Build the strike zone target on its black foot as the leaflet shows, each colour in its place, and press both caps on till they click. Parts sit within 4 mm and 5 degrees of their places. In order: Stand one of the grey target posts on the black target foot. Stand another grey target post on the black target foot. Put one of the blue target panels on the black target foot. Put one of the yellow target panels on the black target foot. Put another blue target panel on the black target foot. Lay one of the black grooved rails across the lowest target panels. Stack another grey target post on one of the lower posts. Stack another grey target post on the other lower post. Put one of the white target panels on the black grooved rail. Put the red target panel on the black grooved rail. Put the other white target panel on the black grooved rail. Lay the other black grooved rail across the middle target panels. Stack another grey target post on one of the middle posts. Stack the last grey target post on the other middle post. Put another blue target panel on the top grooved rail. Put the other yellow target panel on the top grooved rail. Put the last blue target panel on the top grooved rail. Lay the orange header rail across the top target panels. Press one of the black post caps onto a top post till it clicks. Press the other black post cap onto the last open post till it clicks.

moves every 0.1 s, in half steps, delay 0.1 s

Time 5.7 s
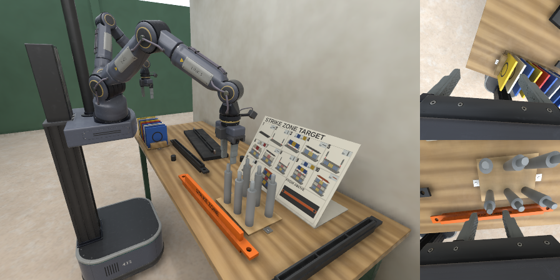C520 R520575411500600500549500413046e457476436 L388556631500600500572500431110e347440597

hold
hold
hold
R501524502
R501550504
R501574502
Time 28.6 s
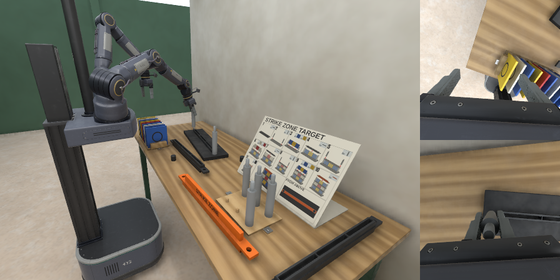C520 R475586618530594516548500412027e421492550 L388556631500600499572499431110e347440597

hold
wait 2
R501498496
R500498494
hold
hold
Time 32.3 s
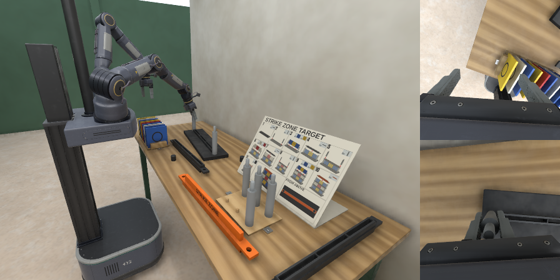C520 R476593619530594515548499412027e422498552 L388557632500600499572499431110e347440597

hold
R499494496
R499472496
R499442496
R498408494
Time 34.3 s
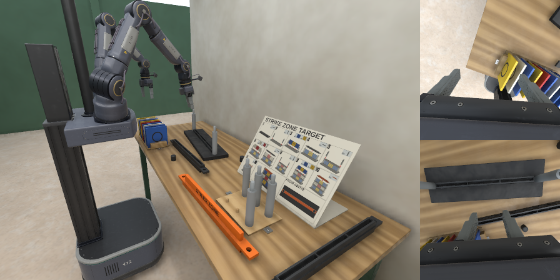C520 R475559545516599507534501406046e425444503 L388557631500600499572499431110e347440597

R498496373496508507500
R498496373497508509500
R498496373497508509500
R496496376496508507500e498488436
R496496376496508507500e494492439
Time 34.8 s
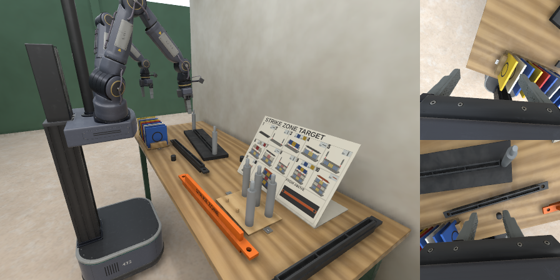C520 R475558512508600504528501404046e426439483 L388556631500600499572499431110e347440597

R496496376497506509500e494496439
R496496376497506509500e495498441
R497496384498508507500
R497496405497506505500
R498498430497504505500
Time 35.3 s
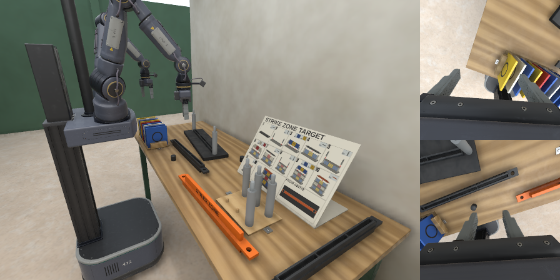C520 R475557481501600502521501402046e425438468 L388556631500600499572499431110e347440597

R499498463
hold
hold
hold
hold
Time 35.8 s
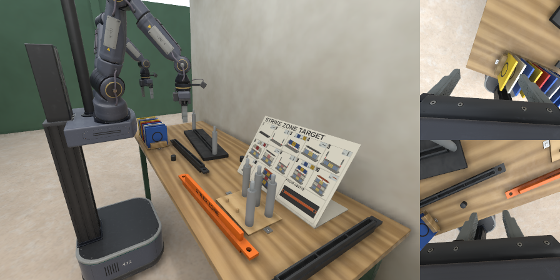C520 R475557474500600501520501402046e425439466 L388556631500600500572499431110e347440597

hold
R498500501
hold
R498500501
R498500501
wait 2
B500495500
B500486500
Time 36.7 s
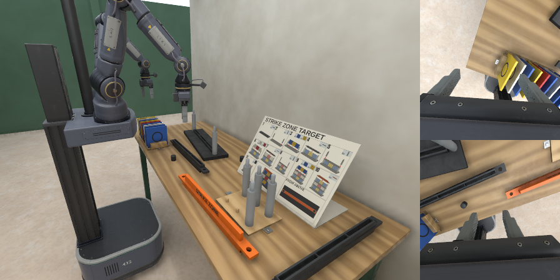C520 R475557474500600500520500402046e425439467 L388556631500600500572499431110e347440597

B500475500
B500465500
B500456500
B500448500
B500442499
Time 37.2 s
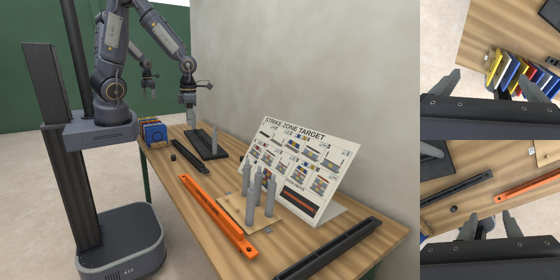C520 R483557459500600500520500402046e432439454 L396556617500600500572499431110e354440585

B501435499
B501433499
B500430500
B500430500
B500431500
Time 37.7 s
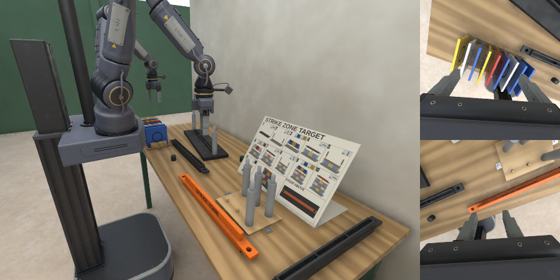C520 R502557426500600500520501402046e452439418 L415556583500600500572500430110e374440549

B500432499
B500436499
B500442500
B500449500
B500456500
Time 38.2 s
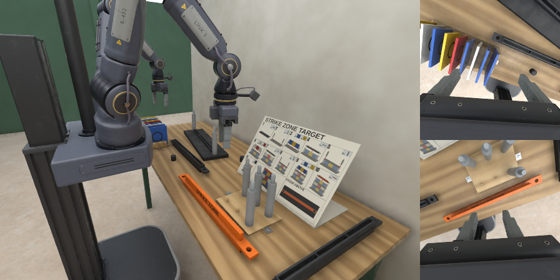C520 R516557399500600501520501402046e465439395 L430556557500600500572500430110e387440525

B501466500
B501475500
B500485500
hold
hold
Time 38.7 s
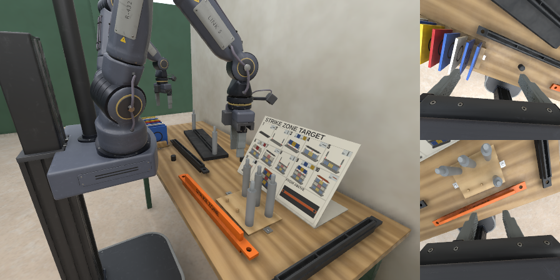C520 R523557387500600501520501402046e473439380 L437556544500600500572500430110e396440511

hold
hold
hold
hold
hold
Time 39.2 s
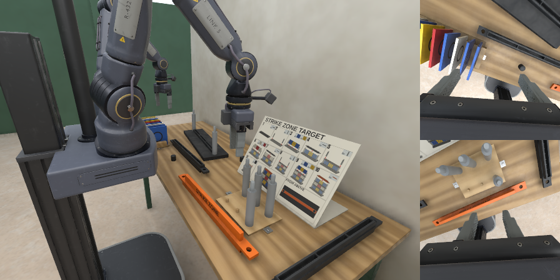C520 R523557387500600500520500402046e473439380 L437556545500600500572500430110e396440511

L482514503500510500460
L462532507500520500460
L443552513500528500460
L436566515502534499500
L443580513502530499500
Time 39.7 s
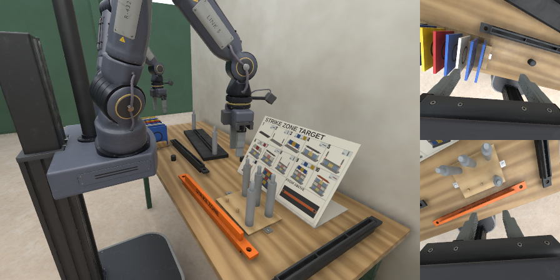C520 R523557387500600500520500402046e473439380 L427567547500600500557499418099e397442516

L459584508502522499460
L478572504501512502460
L490552501501506502460
L498526499502502499460
L498508499502500499460
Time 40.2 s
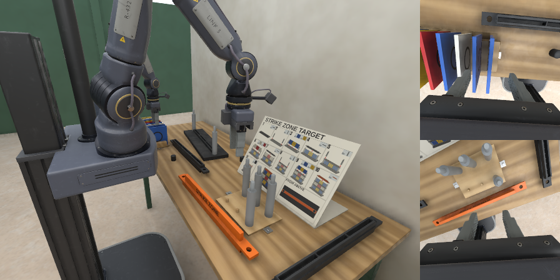C520 R523557388500600500520500402046e473439380 L421583548500600500548500412056e405451527

L498498499500498500466
hold
L500498500
hold
hold
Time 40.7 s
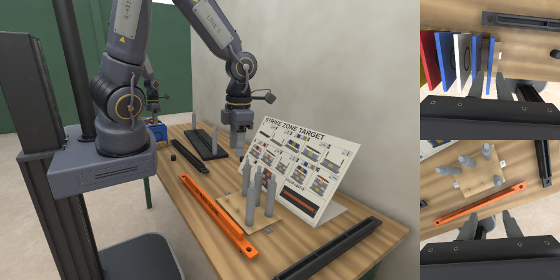C520 R523557388500600500520500402046e473439380 L421583549500600500548500413022e405451527

hold
L500520500
L501540502
L501550502
L500544500500500500478
L499528498
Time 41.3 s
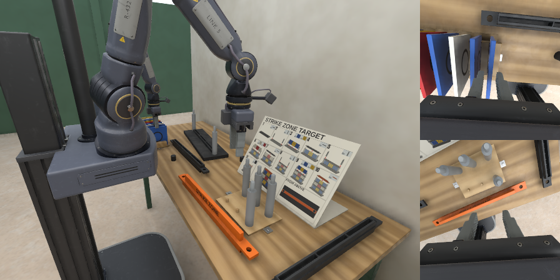C520 R523557388500600500520500402046e473439380 L421591549500600500548500412022e410457534

hold
hold
L498498499
hold
hold
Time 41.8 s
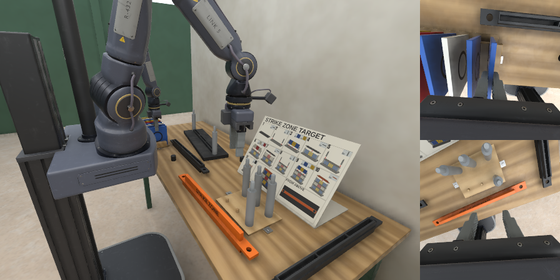C520 R523557388500600500520500402046e473439380 L421594549500600500548500413008e411459535

hold
L499474498
L500444500
L508416506502496499500
L519404513500490500500
L547424532500478500500
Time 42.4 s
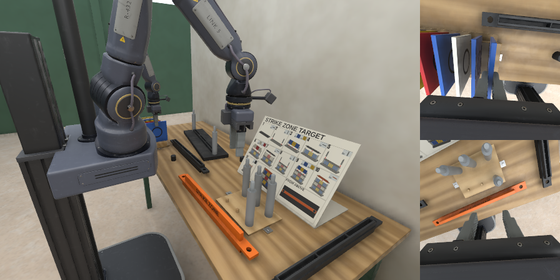C520 R523557388500600500520500402046e473439380 L422584550500600500549500413008e406451528

L574454553500468500500
L592484564500460500500
L595500568499458498500
L595504568501456498500
L593504566502456499500
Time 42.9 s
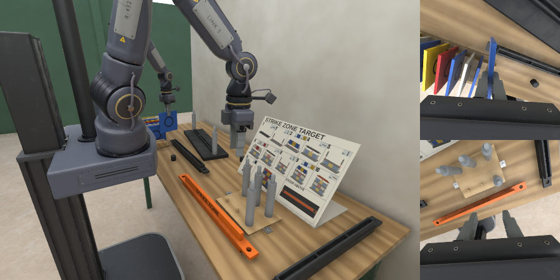C520 R523557388500600500520500402046e473439380 L441573563500600500572500431007e412451526

L591504567502456499500
L586504564499456498500
L568504555501456498500
L553504545502454499500
L539504539502452499500
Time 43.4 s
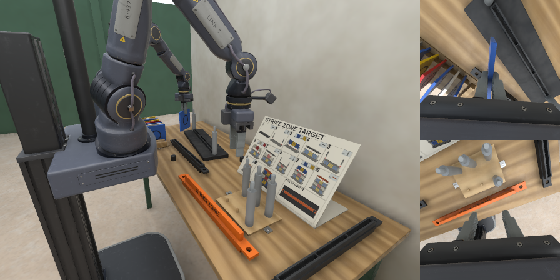C520 R523557388500600500520500402046e473439380 L465575581500600500595500469007e432466532

L531504535500452500500
L524504532500452500500
L522504531502452499500
L520510532502452499500
L519518528501458498500
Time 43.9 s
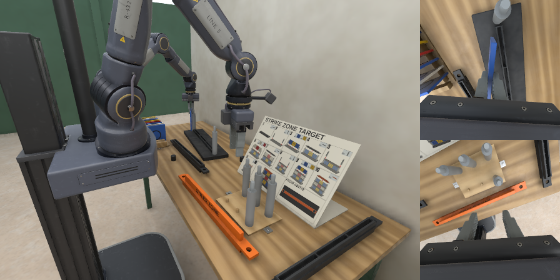C520 R523557388500600500520500402046e473439380 L473577590500600500599500513007e439476535

L514530519500468500500
L507534510500480500500
L501524504
hold
hold
